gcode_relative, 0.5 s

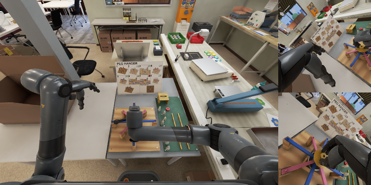R 454 39 142, 0 0 -100, 100 2 0, 22, tips 17 27 123, 25 65 124, 6 66 124, -13 41 61. L 459 254 342, -1 1 -100, -94 34 1, 96, tips 17 13 122, 29 -106 123, 6 -107 125, -18 -107 121. Base. Head 0 49. Camera 128 0 759, 66 0 -75, 0 -100 0

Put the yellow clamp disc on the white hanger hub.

T1 G91 G1 X0.3 Y-0.5 Z-8.6 A0.8 B0.3 C0.0 S7.2
T1 M100 (thumb) -1.5 0.4 -0.4
